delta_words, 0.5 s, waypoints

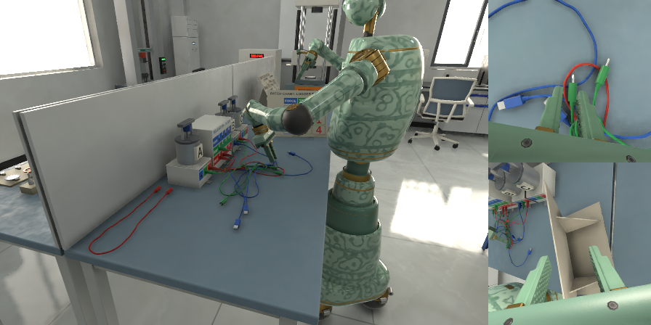R 332 186 1726, -50 75 -42, 1 49 87, 50. L 123 446 1071, 39 92 -8, -42 10 -90, 19. Base. Camera 499, 0 40 92, 100 -1 0

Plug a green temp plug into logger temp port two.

R right 0 L down 19 near 12 tipaway 11 ccw 10 B500500500
